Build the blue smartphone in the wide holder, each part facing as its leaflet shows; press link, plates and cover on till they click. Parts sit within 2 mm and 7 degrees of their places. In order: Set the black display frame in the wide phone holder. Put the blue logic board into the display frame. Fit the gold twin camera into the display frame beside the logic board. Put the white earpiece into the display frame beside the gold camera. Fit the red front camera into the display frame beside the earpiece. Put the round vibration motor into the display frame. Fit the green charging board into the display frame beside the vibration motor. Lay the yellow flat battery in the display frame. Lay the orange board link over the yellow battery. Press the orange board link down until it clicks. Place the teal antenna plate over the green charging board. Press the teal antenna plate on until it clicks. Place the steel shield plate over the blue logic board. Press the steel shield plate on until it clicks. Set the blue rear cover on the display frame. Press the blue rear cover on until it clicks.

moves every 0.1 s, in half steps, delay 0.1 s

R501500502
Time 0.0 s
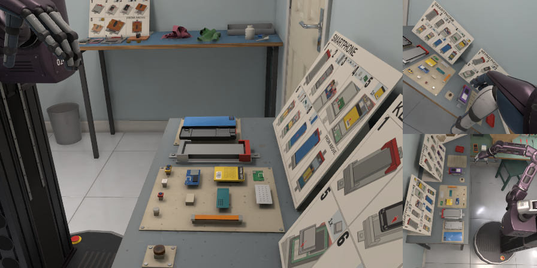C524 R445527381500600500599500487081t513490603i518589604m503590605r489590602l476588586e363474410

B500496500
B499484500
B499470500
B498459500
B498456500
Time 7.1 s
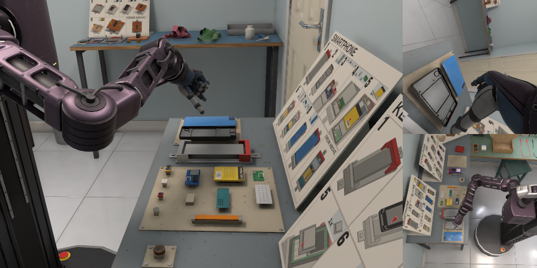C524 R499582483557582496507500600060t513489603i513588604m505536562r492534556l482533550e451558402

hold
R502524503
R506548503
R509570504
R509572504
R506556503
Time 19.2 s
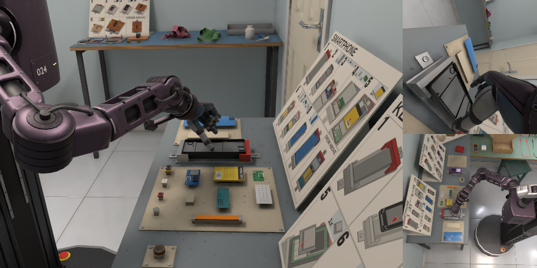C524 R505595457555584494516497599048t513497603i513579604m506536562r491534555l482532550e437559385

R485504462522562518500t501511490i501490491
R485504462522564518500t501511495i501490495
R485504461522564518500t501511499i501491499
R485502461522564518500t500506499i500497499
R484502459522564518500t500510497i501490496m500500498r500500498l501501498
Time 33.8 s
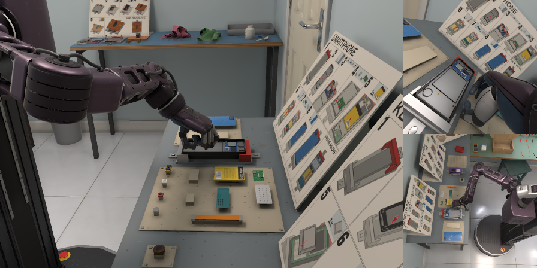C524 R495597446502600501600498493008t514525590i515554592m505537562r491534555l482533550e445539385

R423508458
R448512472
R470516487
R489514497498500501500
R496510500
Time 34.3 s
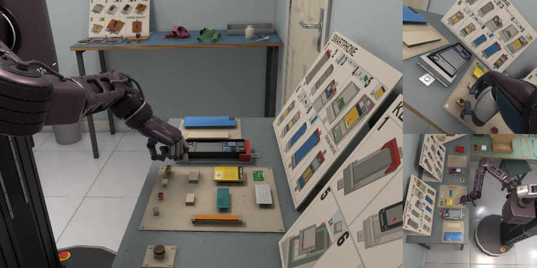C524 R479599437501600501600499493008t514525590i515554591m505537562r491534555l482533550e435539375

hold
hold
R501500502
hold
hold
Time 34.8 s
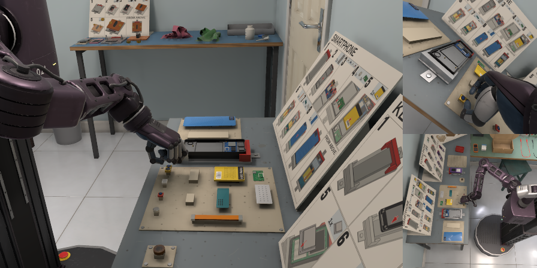C524 R479601436500600500600500493008t514525590i515554591m505537562r491534555l482533550e435539375

hold
R499510503
R500518504
R500520504
R500514504
R499506503
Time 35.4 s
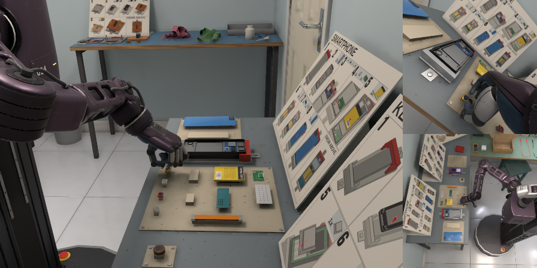C524 R479603437500600500600500493008t514525590i515554591m505537562r491534555l482533550e435541376

hold
hold
Rt500504500i500495500
hold
Ri500495500
Rt500502500i500495500
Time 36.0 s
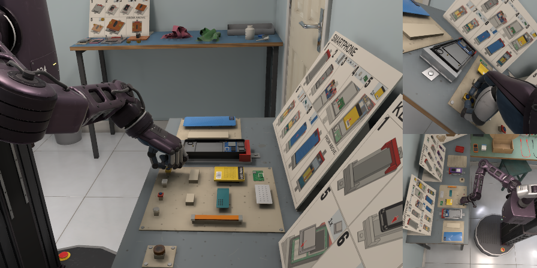C524 R479604437500600500600500493004t514527590i515551592m505537562r491534555l482533550e435542376

Rt500499499i500498499
Rt501501498i501498498m500500498r500500498l500500498
Rm500500497
Rt501504499i501497499r500500498
Rm500500497r500500498l501500498
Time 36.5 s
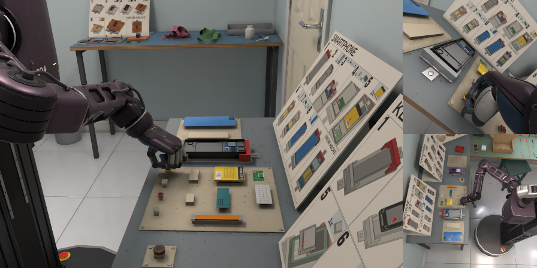C524 R479604437500600500600500493003t515527590i516549591m505537560r491534553l482533548e435542376

Rt500503499r500500498
Rm500500497r500500498l500500498
Rr500501498l500501499
R505488504
R511464507
R535452521501500497500e525474516
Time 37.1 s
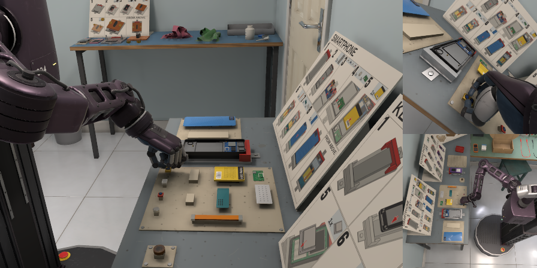C524 R479604437500600500600500493003t515528590i516549592m505537556r491535550l482534546e435541376

R567464540499500494500e548480537
R593484555499498489500e561496555
R606494562498498488500e565502566
R608496561499498487500e558508570
R607498559499500487500e556506574
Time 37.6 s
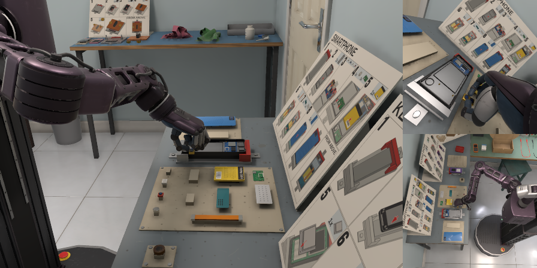C524 R495597446505600500600495494003t515528590i516549592m505537556r492535550l482534546e446538385

R602500559499500487500e549508574
R599500557498500485500e542514575
R579502547499498487500e531514563
R554508531e522510547
R528512516e509510525
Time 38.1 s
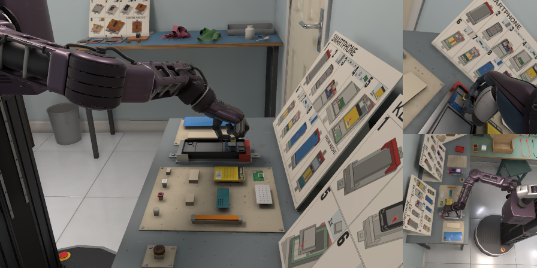C524 R519597459515599499599485494003t515528590i516549592m505537556r492535550l482534546e457540403

R511510507e504508511
R502506503
R498504501
hold
hold
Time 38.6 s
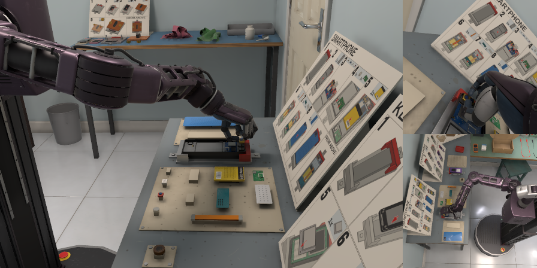C524 R523599461516599499599484495003t515528590i516549592m505537556r492535550l482534546e458542406

hold
hold
R498506501512502498500
R496510498523504496500
R496510498521504497500
R497504499
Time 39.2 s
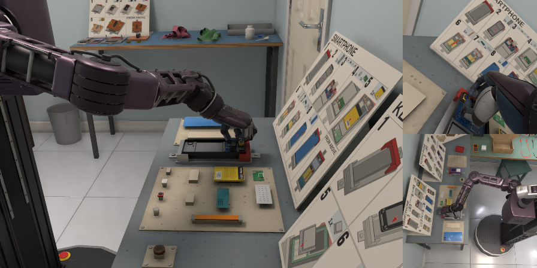C524 R523600461518598508598483492003t515527590i516549591m505537556r492535550l482534546e457544404

hold
R496504505
R494502506
R494502506
R496502505500500500500
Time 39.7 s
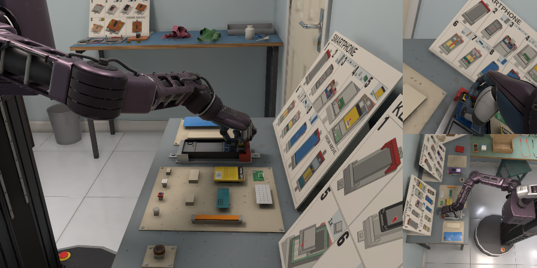C524 R522601461518598510598483491003t515528590i516549591m505537556r492535550l482534546e456545403

hold
hold
R499502503
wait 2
Rt501502500i500497499l500500499
Rt500501500i500499500l500500499
Rt500499500i500501500l500500501
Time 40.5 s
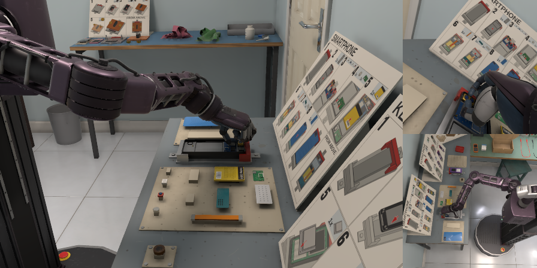C524 R522601461519598511598482490003t515528590i516549591m505537556r492535550l482534545e456545403

Rt500498500i500502500l500500501
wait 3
Rt500498501
Rt500497501i500502501
hold
Rt500497501
Rt500497501
R497500499499500503500
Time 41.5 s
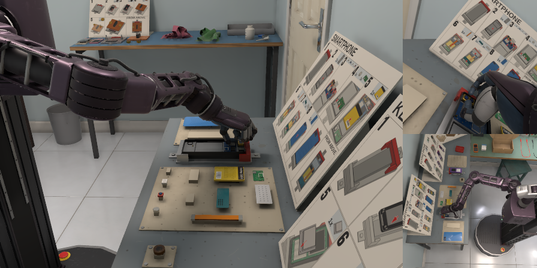C524 R523601461518598510598483490005t515526589i516551591m505537556r492535550l482534546e456545403

R496494493494498510500t500497501
R496488484489498518500t500496501
R495486480485498522500t500499501i500501500
R495490480485500522500t500502500m500500503r500500502l501499502
R497496486489500518500i499500500m500500505r500500503
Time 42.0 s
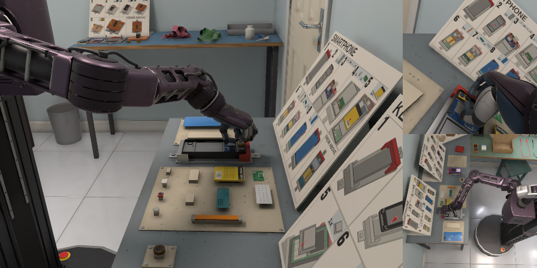C524 R522599458509599505599491492009t515523590i516552592m505537556r492535550l482534546e457541403

R498498492494500510500t500502500i499500500m500500505l501499502
Rr500500502
R498498501498500501500m500500502r500500502l500500502
hold
hold
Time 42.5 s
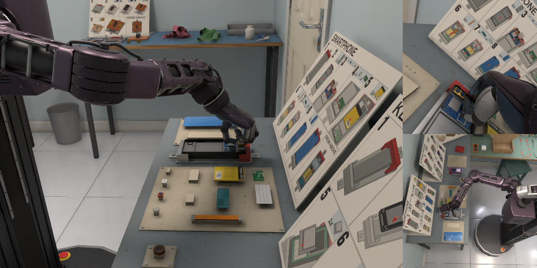C524 R521599455501600501600499492006t515526590i515553592m505536561r492535554l482533549e458539404

Rr500499501
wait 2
Rt500504500i500496500
Rt500507497i501493497m500500499r500500499l500500499
Rt500503500i500497500m500500501r500500501l500500501
Rt501508496i502492495m500500499r500500499l500500499
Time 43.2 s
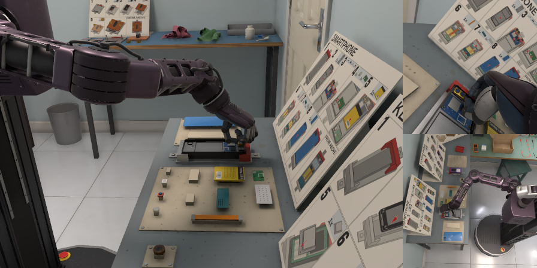C524 R521599456501600500600499492000t515531589i516548590m505536562r492534555l482533549e458539404

Rt500498501i500501501m500500501r500500501l500500501
Rt501505497i501493497m500500499r500500499l500500499
Rt500497502i499504502m500500501r500500501l500500501
R499504503i499504502
R499508503t499497502i499504502
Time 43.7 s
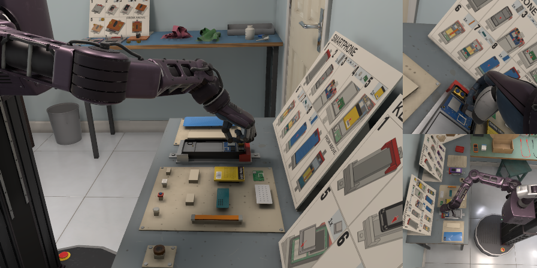C524 R521599455501600500600499492000t515533589i516546590m505536562r492534555l482533550e458539404

R500508504
R498504505
R497500506
R496498505
R497492502i500501501
